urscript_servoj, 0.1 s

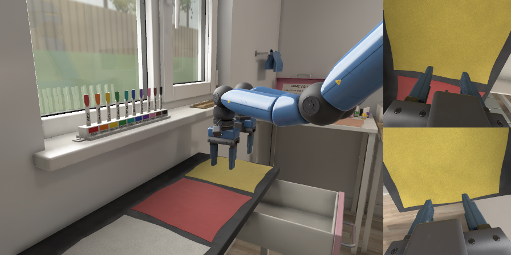R joints -2 27 74 0 -101 -88, 594 -203 842, 0 0 -100, 100 -1 0, 57. L joints -24 37 57 0 -94 -66, 593 -20 841, -1 0 -100, -100 1 1, 55. Torso joints 686. Base. Camera 260 772 1163, 49 -84 -23, -87 -50 0
servoj([-0.0297, 0.4641, 1.2971, -0.0011, -1.7613, -1.5296]) # right
rq_move(100) # right
servoj([-0.4244, 0.6374, 0.9991, 0.0055, -1.6430, -1.1585]) # left
rq_move(107) # left
set_torso([0.686])
set_base([0.000, 0.000, 0.0000])

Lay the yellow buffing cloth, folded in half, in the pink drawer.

servoj([-0.0284, 0.4636, 1.2977, 0.0000, -1.7610, -1.5310]) # right
servoj([-0.4255, 0.6383, 0.9976, 0.0045, -1.6428, -1.1572]) # left
set_base([0.000, 0.001, 0.0006])
